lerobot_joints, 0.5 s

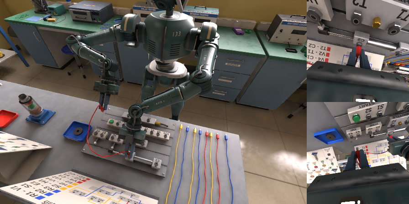R joints 77 60 -86 129 37 -75 76, 487 -214 164, 70 0 -71, 0 100 -1, 13. L joints 84 1 -109 63 51 -57 82, 640 -26 65, 65 -1 -76, 0 100 -1, 12. Torso joints 386. Base. Camera 860 143 710, -65 -17 -74, -27 96 1
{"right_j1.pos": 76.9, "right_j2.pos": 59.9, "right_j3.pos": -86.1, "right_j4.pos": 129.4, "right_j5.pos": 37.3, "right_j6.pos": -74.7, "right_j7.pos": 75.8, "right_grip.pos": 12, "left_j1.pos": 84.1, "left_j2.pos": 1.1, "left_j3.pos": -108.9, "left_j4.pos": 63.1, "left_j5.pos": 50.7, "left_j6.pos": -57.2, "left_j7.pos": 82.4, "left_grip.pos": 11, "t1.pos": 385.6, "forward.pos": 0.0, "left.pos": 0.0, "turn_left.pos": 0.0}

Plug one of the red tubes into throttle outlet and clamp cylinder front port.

{"right_j1.pos": 77.0, "right_j2.pos": 59.9, "right_j3.pos": -86.0, "right_j4.pos": 129.5, "right_j5.pos": 37.4, "right_j6.pos": -74.8, "right_j7.pos": 75.7, "right_grip.pos": 0, "left_j1.pos": 84.0, "left_j2.pos": 1.0, "left_j3.pos": -108.5, "left_j4.pos": 62.7, "left_j5.pos": 51.5, "left_j6.pos": -57.3, "left_j7.pos": 81.6, "left_grip.pos": 0, "t1.pos": 385.0, "forward.pos": 0.1, "left.pos": 0.0, "turn_left.pos": 0.0}
